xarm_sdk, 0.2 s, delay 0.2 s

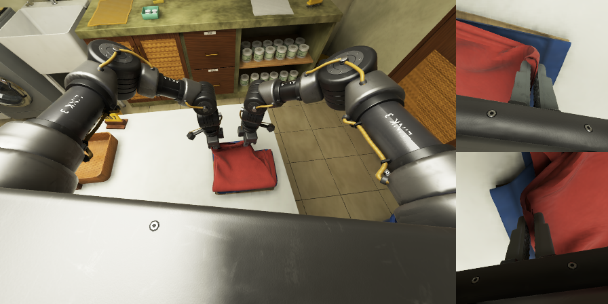R 525 -42 113, -1 5 -100, -98 -22 0, 8. L 498 98 113, 1 -5 -100, 98 22 0, 7. Base. Head 5 62. Camera 114 6 785, 47 4 -88, 9 -100 0
right.set_servo_cartesian([525.1, -41.7, 113.5, -179.9, 2.8, -77.5])
right.set_gripper_position(63)
left.set_servo_cartesian([497.8, 98.0, 113.0, 179.9, 3.0, 102.4])
left.set_gripper_position(51)
base.move(0.0, 0.0, 0.0)
head.move(4.9, 62.1)

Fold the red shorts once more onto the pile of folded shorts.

right.set_servo_cartesian([537.5, -40.0, 89.7, -183.4, 3.0, -77.2])
right.set_gripper_position(33)
left.set_servo_cartesian([509.7, 100.0, 90.0, 183.4, 3.0, 102.7])
left.set_gripper_position(46)
base.move(0.2, 0.0, 0.0)
head.move(4.8, 62.0)
